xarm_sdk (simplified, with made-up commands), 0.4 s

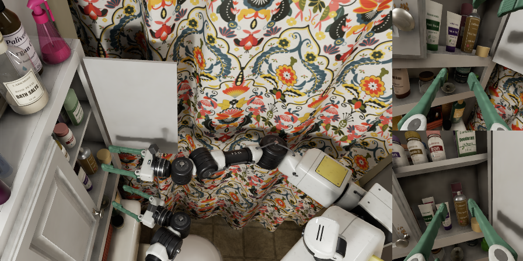R 771 276 1416, 79 61 0, 61 -79 0, 56. L 706 304 1240, 93 37 -7, 37 -93 0, 56. Camera 217 429 2357, 39 -40 -83, -67 -75 4
right.set_servo_cartesian([770.6, 276.0, 1415.8, -150.8, -89.8, 8.7])
right.set_gripper_position(384)
left.set_servo_cartesian([706.1, 304.4, 1239.6, -178.0, -85.9, 19.9])
left.set_gripper_position(384)

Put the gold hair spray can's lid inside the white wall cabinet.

finish()
